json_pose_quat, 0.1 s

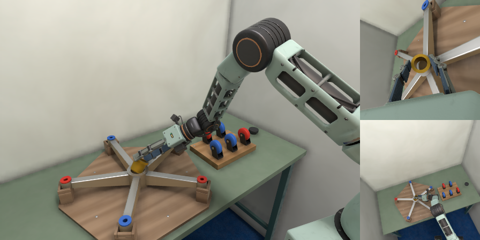R 582 375 122, 28 78 -57, 53 -62 -58, 59. Base. Camera -143 488 647, 84 -29 -46, -32 -95 1
{"arm": {"position": [0.582, 0.375, 0.122], "rotation": [0.393, -0.864, -0.194, -0.247], "gripper": 0.059}, "base": [0.000, 0.000, 0.000]}

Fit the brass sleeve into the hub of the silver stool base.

{"arm": {"position": [0.583, 0.373, 0.125], "rotation": [0.392, -0.864, -0.194, -0.247], "gripper": 0.049}}
